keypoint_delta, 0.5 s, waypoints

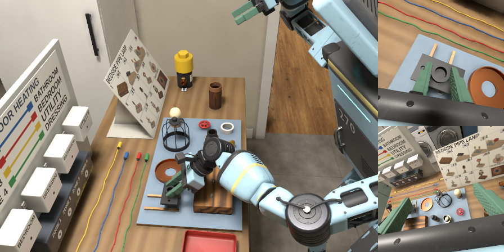R 139 480 1127, -86 50 -10, 1 21 98, 110. L -92 851 721, -71 70 -5, -7 0 100, 31. Base. Camera 927, -3 64 77, 100 4 0

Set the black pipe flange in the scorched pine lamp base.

R500500500 L608461513501500487499500511 B500500500
